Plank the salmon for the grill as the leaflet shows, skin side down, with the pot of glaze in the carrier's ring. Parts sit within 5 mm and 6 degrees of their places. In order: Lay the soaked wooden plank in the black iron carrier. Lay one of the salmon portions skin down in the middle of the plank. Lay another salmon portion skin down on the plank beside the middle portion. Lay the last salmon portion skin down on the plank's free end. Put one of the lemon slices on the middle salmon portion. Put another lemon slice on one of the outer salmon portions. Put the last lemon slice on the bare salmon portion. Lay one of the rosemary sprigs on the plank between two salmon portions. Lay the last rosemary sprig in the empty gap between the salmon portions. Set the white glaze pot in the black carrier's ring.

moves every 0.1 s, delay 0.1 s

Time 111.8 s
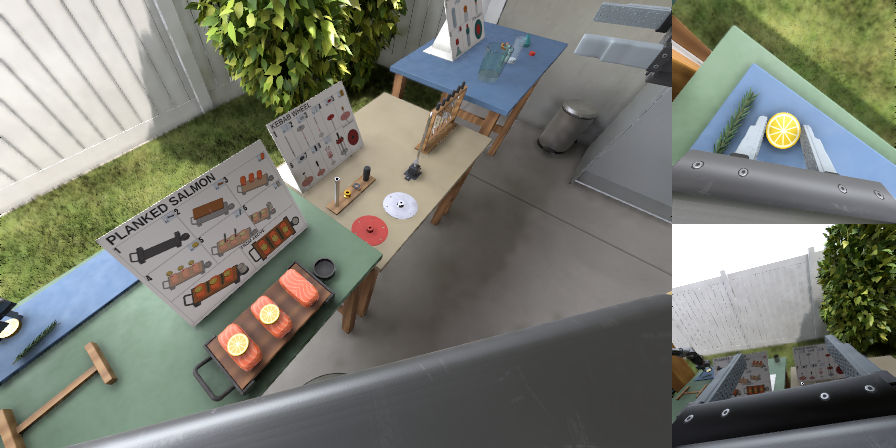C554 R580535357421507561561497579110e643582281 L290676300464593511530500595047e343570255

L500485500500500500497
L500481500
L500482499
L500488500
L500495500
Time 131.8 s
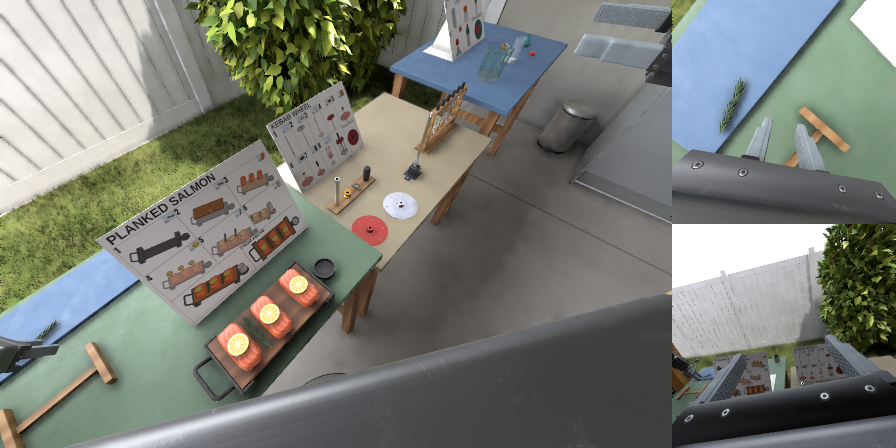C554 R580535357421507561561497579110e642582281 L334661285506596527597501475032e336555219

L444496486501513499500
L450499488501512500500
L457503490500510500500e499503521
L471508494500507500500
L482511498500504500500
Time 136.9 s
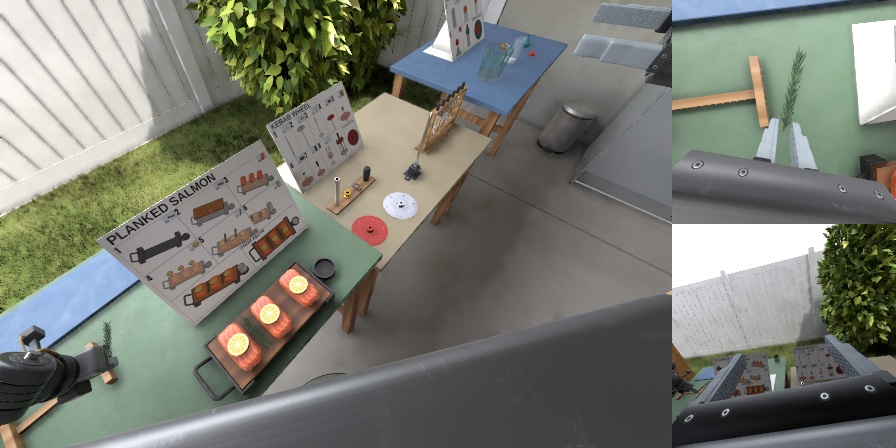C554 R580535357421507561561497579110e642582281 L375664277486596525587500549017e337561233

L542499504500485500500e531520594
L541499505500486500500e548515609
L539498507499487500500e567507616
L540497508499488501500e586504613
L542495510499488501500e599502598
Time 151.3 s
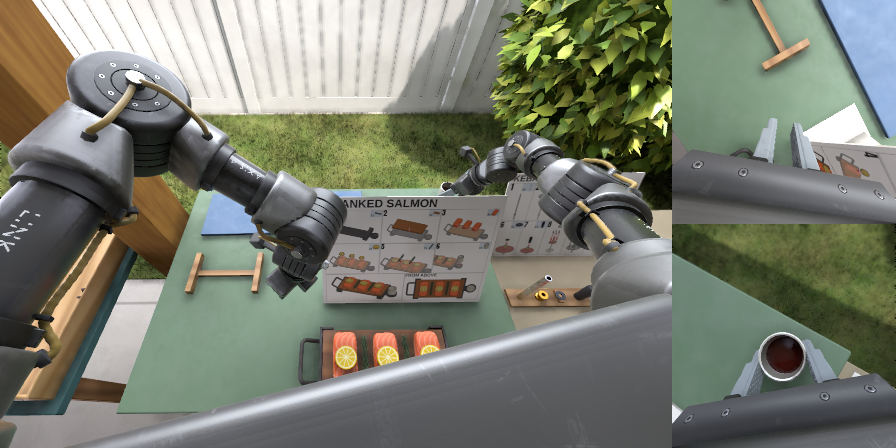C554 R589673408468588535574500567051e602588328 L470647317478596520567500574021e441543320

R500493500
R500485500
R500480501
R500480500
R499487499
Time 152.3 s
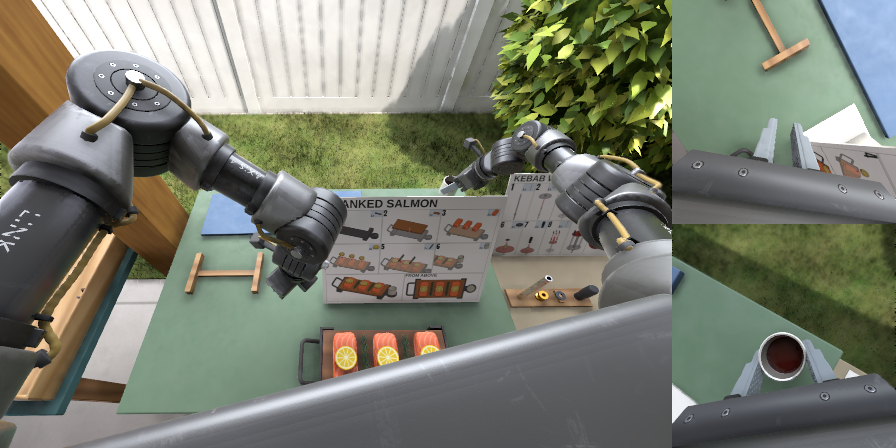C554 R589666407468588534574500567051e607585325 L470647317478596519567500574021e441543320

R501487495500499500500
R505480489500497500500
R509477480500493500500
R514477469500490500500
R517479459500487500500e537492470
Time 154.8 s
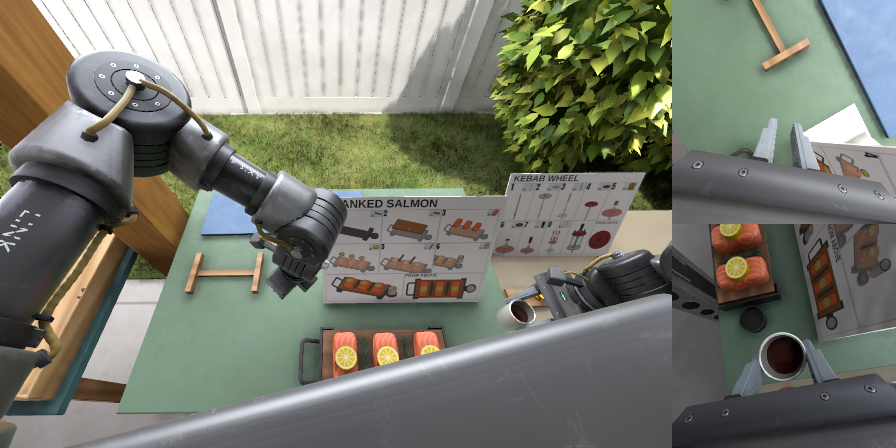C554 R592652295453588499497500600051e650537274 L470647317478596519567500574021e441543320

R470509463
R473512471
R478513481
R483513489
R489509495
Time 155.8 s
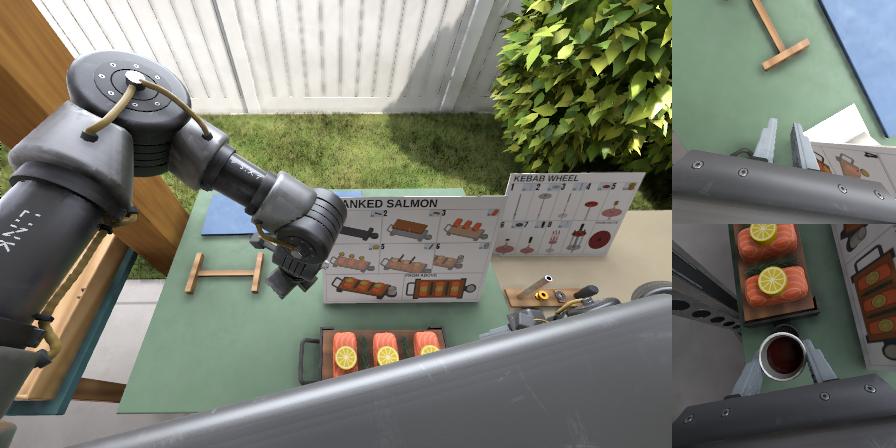C554 R577660280453588498496500600051e650550275 L470647317478596520567500574021e441543320

R491508499500500494500
R486513498500500491500
R486514499501500491500
R487514499501500493500
R490513499501500495500
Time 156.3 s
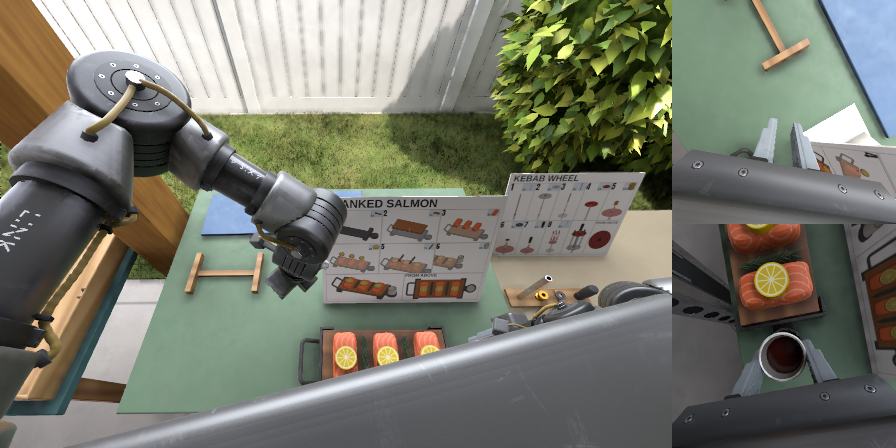C554 R572665279464593499496500600051e649562277 L470647317478596519567500574021e441543320

R493511499
R496510499
R497509499
R497509500
R497505500
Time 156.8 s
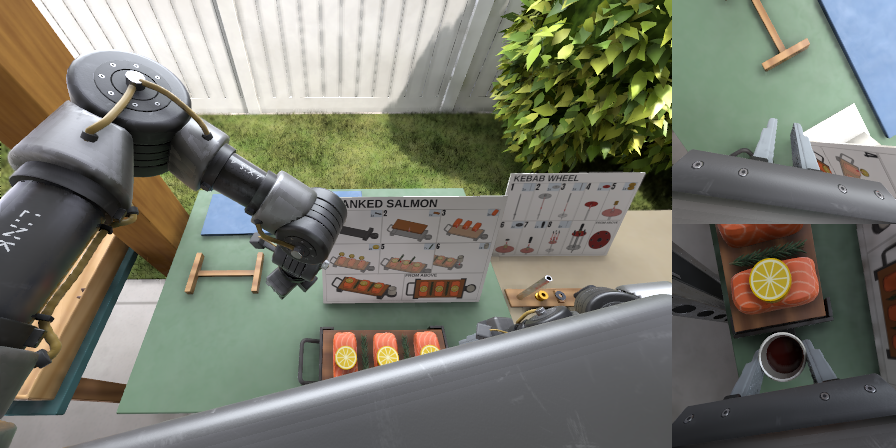C554 R570671279466594499496499600051e647570277 L470647317478596519567500574021e441543320

hold
R497500499
hold
hold
R500501499498500509500
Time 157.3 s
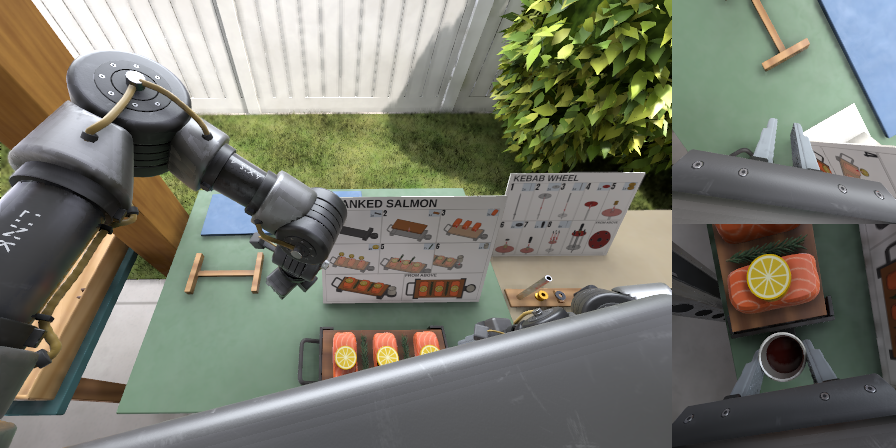C554 R570671279467594499496499600051e647570278 L470647317478596520567500574021e441543320

R502503499498500515513
R503503499499500513500
hold
hold
hold
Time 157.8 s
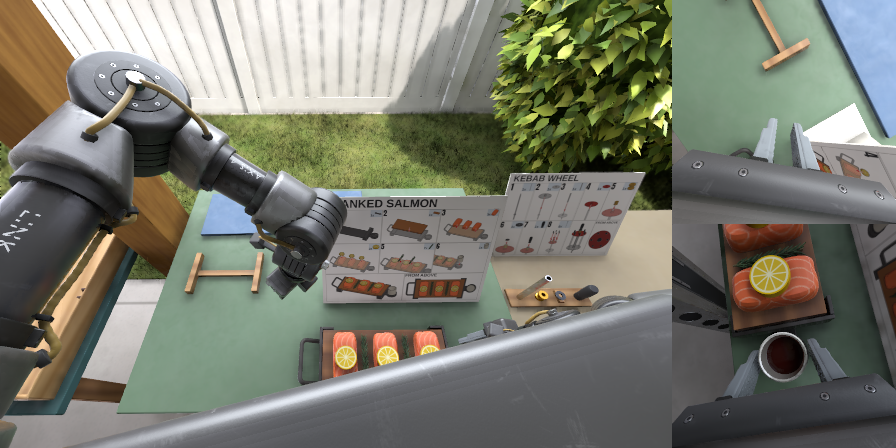C554 R571672279453588498496500600064e648566276 L470647317478596519567500574021e441543320

hold
R502490500 L500500500500500500539
R504480500
R507469500
R509463501
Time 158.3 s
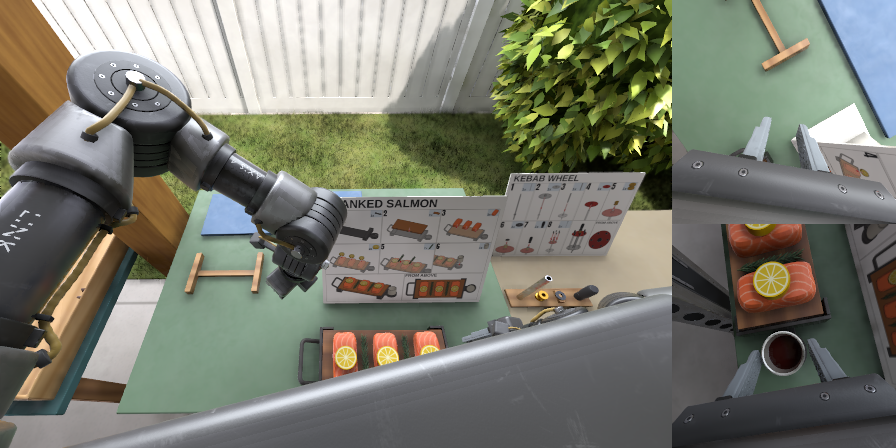C554 R572667279453589498496500600064e649563276 L470647317478596519567500574043e441543320

R514461503
R519463506
R529470512e499450492
R537476516500500501516
R539480516
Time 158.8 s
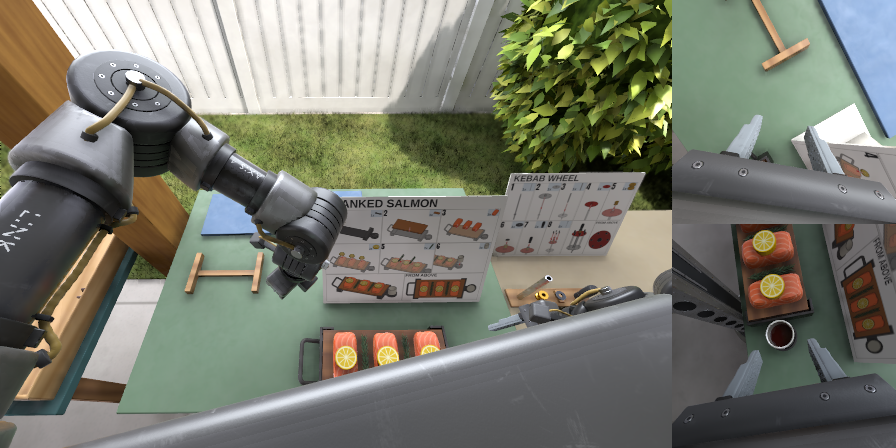C554 R582650282454589498496500600064e650540274 L470646317478596519567500574060e441543320

R536482513
R528486510
R520490507
R511494504
hold
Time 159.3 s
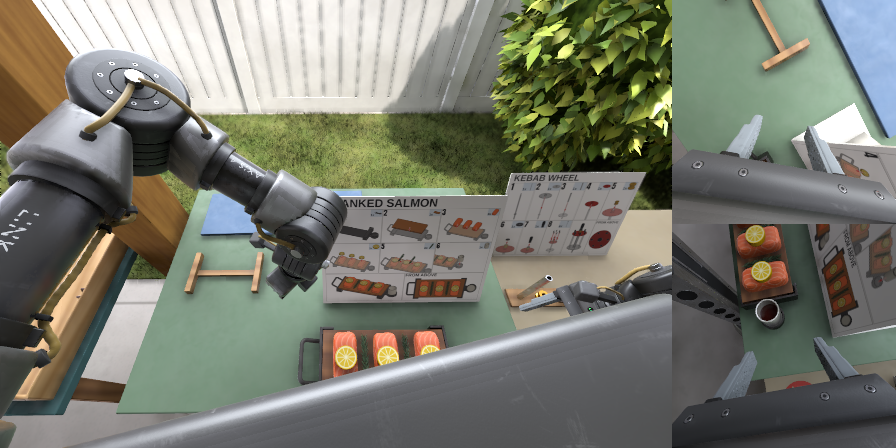C554 R596643288453588498496500600080e647523271 L470646317478596519567500574060e441543320

hold
hold
hold
hold
hold
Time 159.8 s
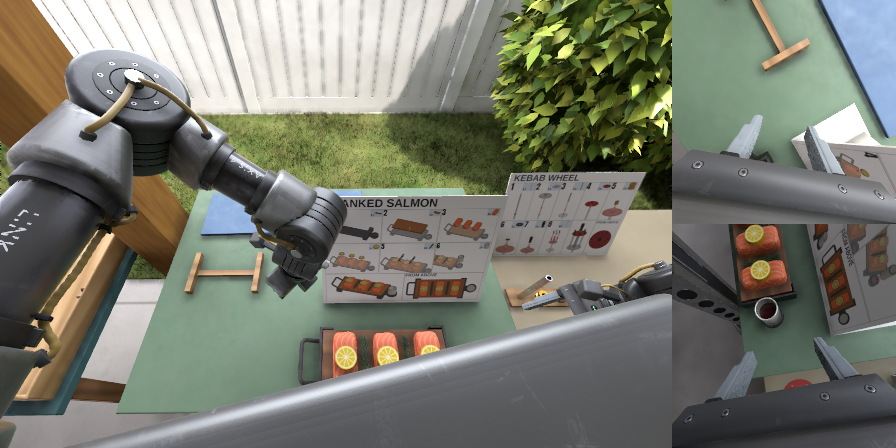C554 R596643288453588498496500600080e647523271 L470646317478596519567500574060e441543320

hold
hold
hold
hold
hold
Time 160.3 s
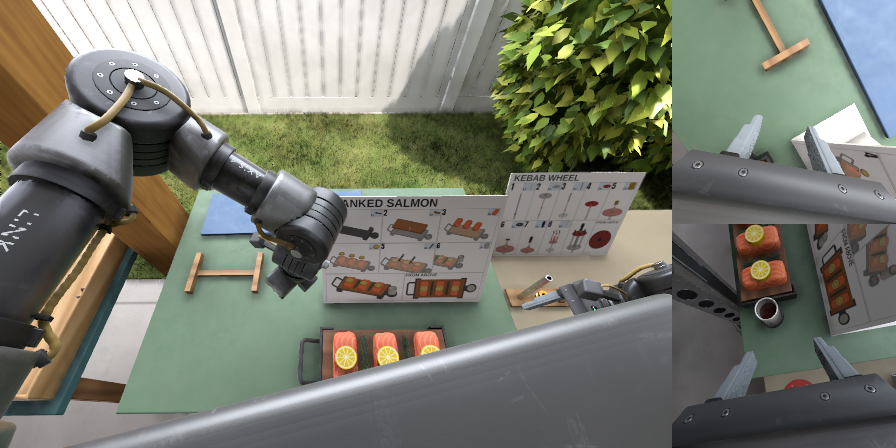C554 R596643288453588498496500600080e647523271 L470646317478596519567500574060e441543320

done
